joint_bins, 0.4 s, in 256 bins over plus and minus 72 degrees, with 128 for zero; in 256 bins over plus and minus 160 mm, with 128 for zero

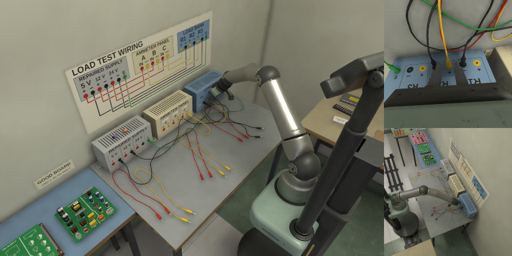R joints 25 51 0 75 26 28 -43, 724 -275 879, 51 -2 -86, 4 100 0, 26. Torso joints 490. Base. Camera -112 799 1868, 51 -54 -67, -73 -68 -1

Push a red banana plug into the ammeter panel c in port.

95 115 89 153 130 117 184 61 128 128 128 128
